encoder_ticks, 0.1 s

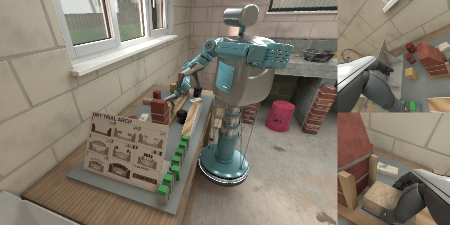R joints 55 18 -82 87 10 -74 120, 542 -36 80, 23 36 -90, 83 -56 -1, 52, tips 15 13 125, 21 80 126, 4 80 125. L joints 121 58 -105 121 71 -72 67, 483 236 364, 0 0 -100, -100 0 0, 96, tips 15 12 123, 21 -106 124, 4 -106 125. Torso joints 364. Base. Camera 794 1039 709, -21 -84 -50, -97 25 -2
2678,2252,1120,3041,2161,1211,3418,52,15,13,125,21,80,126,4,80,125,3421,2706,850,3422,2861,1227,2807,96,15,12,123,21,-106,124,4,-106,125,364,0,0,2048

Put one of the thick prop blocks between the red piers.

2679,2254,1121,3045,2164,1208,3416,54,15,13,125,21,81,126,4,81,125,3421,2706,850,3423,2861,1227,2808,96,15,12,123,21,-106,124,4,-106,125,364,0,0,2048
